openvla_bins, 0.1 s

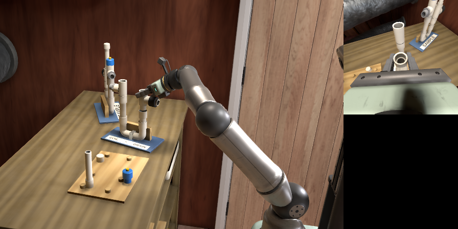R -121 -84 1564, -80 27 53, 44 -34 83, 34. Base. Camera 783, 4 -91 -40

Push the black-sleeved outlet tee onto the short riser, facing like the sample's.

128 131 129 129 128 129 55 128 128 128
